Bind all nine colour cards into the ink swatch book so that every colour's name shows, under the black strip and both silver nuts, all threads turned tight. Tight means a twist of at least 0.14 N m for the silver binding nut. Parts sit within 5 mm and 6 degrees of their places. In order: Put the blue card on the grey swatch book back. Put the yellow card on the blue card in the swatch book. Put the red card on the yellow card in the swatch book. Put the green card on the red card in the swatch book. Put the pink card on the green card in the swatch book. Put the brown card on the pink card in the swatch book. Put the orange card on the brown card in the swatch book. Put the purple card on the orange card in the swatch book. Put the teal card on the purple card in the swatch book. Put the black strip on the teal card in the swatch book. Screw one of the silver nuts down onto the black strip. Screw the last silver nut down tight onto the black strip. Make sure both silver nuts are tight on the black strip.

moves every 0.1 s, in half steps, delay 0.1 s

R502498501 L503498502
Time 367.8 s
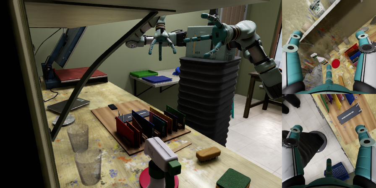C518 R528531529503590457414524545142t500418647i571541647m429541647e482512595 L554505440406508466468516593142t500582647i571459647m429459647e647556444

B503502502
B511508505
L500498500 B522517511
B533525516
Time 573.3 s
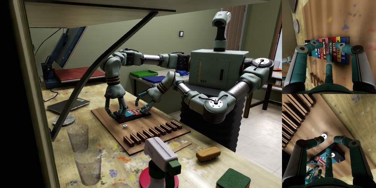C518 R471592449512599491422515560031t500477647i520512647m479511647e475534525 L496600489429570502547545576036t500526646i523487646m477487647e577579433

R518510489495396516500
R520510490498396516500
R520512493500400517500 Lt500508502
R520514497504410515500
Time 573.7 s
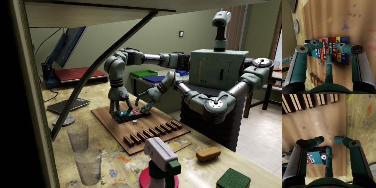C518 R473594448508600494401508508031t500477647i520512647m479511647e476532522 L496600489429570503547545576036t500526646i523487646m477487647e577579433

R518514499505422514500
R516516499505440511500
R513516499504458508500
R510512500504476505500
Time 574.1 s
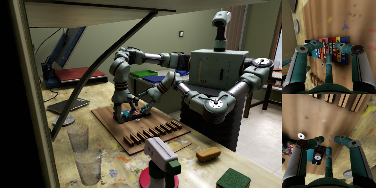C518 R476597448502600499406501467031t500477647i520512647m479511647e477531519 L496600489429570503547545576036t500526646i523487646m477487646e577579433

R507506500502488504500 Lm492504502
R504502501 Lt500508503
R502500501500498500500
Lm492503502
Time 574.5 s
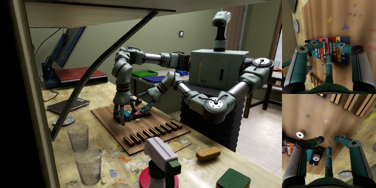C518 R476598448500600500409500459031t500477647i520512647m479511647e478531518 L496600489429570503547545576036t500526646i523487646m477487646e577579433

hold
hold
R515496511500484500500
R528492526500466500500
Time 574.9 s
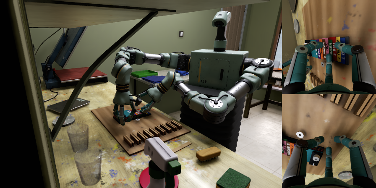C518 R476598448500600500409500459031t500477647i520512647m479511647e478531518 L496600489429570503547545576036t500526646i523487646m477487647e577579433

R548488543500442497500
R559486555501426496500
R565490563501418496500
R564494562501420496500
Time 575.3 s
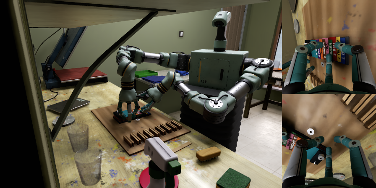C518 R483597454501600500425501433031t500477647i520512647m479511647e477529523 L496600489429570503547545576036t500526646i523487646m477487647e577579433

R554502552502432497500
R542504538502448497500 Lm491503501
R527504525501466498500
R515502513501482498500
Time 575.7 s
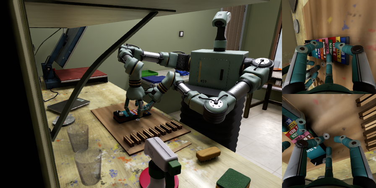C518 R491597462503600501454502411031t500477647i520512647m479511647e475528529 L496600489429570503547545576036t500525646i523487646m477487646e577579433

hold
hold
R503498500
Lt500509502m492503502
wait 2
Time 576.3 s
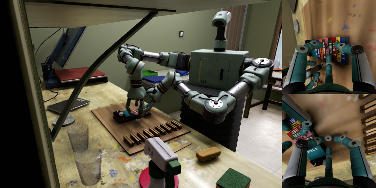C518 R493598463503600502459503409031t500477647i520512647m479511647e475528530 L496600489429570503547545576036t500526646i523487646m477487646e577579433

R503508500
R503520500 Lm491503502
R503530500
R501532498 Lt500509503
R501528498 L503518500
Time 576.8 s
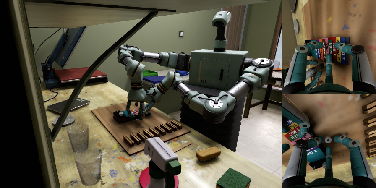C518 R493601463503600502459503409031t500477647i520512647m479511647e475529530 L496600489429570502547545576036t500526646i523487646m477487646e577579433

R501524498
R501516498
R502510501 Lm491503503
R502504501
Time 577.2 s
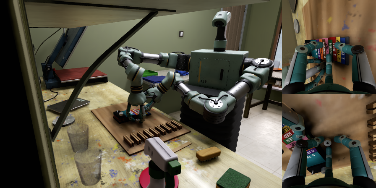C518 R493605463503600502459503409031t500477647i520512647m479511647e475532529 L496600489429570502547545576036t500526646i523487646m477487646e577579433

hold
Lt500509503
L501518498m490502502
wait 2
R500500503498500503500t500505500i495497500m506497500
R499500504495500506500
Rt500505500i495497500
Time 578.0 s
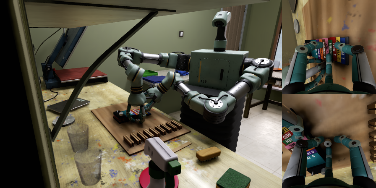C518 R493605463503600501459503409029t500478647i520511647m480511647e475532529 L496600489429570503547545576036t500525646i523487646m478487647e577579433

Rt500505500i495497499m504498499 Lm489502502
R502498501t500503499i495497498m505497498
Rt500506497i492496496m509494495
R503494500i493496496
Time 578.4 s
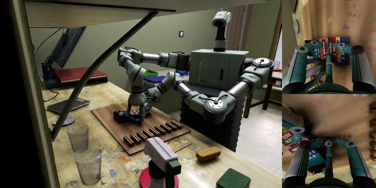C518 R492606464500600500459500409018t500483647i514508647m485509647e474532530 L496600489429570503547545576036t500525646i523487646m478487647e577579433

R503488500t500506497i493496496m509494495
R503476500
R500464500t500506497 Lt500510504
R496448502500502500500i493497496m509494495
